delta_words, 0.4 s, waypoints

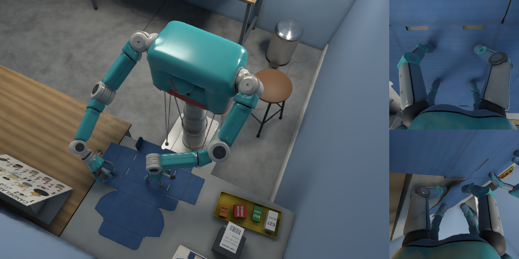R -391 1403 422, 61 65 -45, 51 -76 -40, 41, tips 0 -27 123, 27 0 123, 0 27 123, -28 0 123. L -153 1421 427, 0 100 1, 37 1 -93, 96, tips 0 54 123, 55 0 123, 0 -55 123, -56 0 123. Base. Camera 1435, 2 90 44, 100 -2 0

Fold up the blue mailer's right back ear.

R right 24 up 36 near 14 tipaway 0 close 1t500500500i500500500m500500500r500500500 L right 1 down 17 away 1 tipright 1 open 1t500500500i487500501m500498500r502500501 B500500500
